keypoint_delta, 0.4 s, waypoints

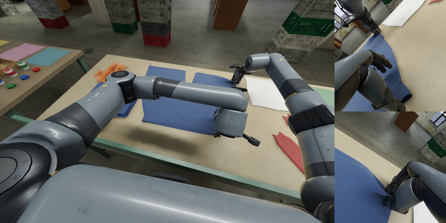R 438 487 586, 0 100 0, 41 0 91, 0, tips 16 32 124, 24 48 124, 6 49 125, -13 48 121. L 244 464 244, 2 100 4, -49 4 -87, 85, tips 17 4 124, 28 -97 125, 6 -98 125, -17 -97 121. Base. Head 10 55. Camera 1304, 0 82 57, 100 0 0

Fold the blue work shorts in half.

R502505500501500504498500495t506537483i498479489m500488493r500500500 L501517502502500505497501497t500500500i501500500m500500500r500500500 B500500500
